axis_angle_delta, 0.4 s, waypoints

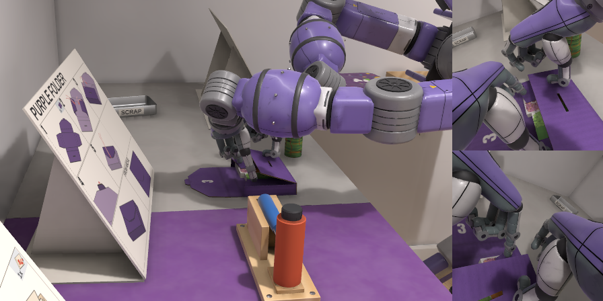R 574 -69 39, 18 -7 -98, 70 -69 18, 30, tips 16 16 107, 16 78 107, 6 44 75, -10 40 66. L 604 -5 33, -31 -2 -95, -7 100 0, 63, tips 19 8 123, 15 -97 126, 6 -43 74, -10 -40 66. Base. Camera 827 1100 481, -15 -93 -35, -99 15 3

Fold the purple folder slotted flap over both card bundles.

right position: -0.1 -0.1 -1.4; rotation: 0.71 -0.52 -0.46 12.3; thumb: 0.1 0.0 0.0; middle: 0.0 0.0 0.0; ring: 0.0 0.0 0.1
left position: 0.4 0.8 1.1; rotation: 0.00 0.00 -1.00 2.0; gripper: 6.2; thumb: -0.1 0.0 0.0; index: 0.0 0.2 0.0; middle: 0.0 0.0 0.0; ring: 0.0 0.0 0.0
base: 0.0 0.0 0.0
